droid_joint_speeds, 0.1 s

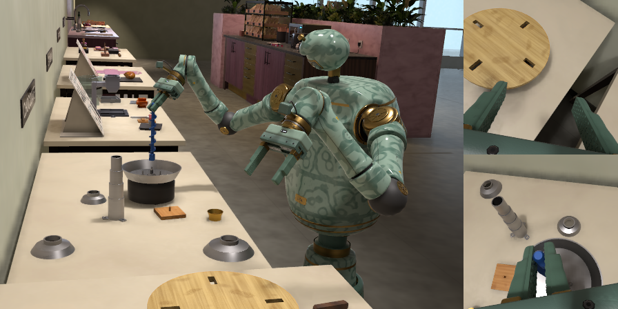R joints 27 59 28 108 113 -122 37, 467 -501 345, 70 14 -70, 20 -98 0, 11. L joints 58 48 -17 115 91 -134 86, 551 375 348, 69 15 -71, 21 -98 0, 78. Torso joints 344. Base. Camera 1249 1429 708, -49 -84 -24, -87 49 5

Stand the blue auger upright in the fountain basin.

[-0.17, -0.19, 0.13, 0.06, -0.14, 0.02, -0.13, 0.94, 0.00, 0.01, 0.01, 0.01, 0.00, 0.00, 0.00, 0.29, 0.000, 0.000, 0.000, 0.00]
